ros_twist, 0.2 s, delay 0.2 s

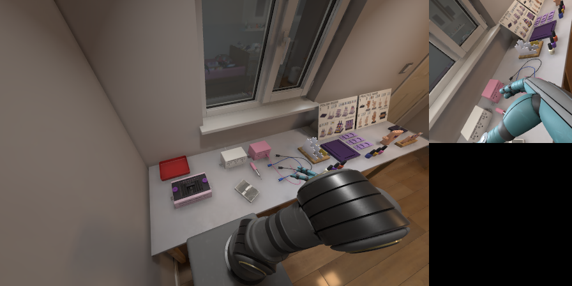R 220 -293 329, 85 47 -24, 35 -84 -41, 81, tips 13 -10 103, 20 89 104, 5 90 105. Base. Camera 16 131 819, 68 -24 -70, -33 -94 0

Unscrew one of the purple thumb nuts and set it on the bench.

twist: {linear: {x: 0.087, y: -0.106, z: -0.031}, angular: {x: -0.06, y: 0.18, z: -0.32}}
gripper: {position: 0.081}
thumb: {thumb_x: 0.000, thumb_y: 0.000, thumb_z: 0.000}
index: {index_x: 0.000, index_y: 0.000, index_z: 0.000}
middle: {middle_x: 0.000, middle_y: 0.000, middle_z: 0.000}
cmd_vel: {linear: {x: 0.000, y: 0.000}, angular: {z: 0.00}}
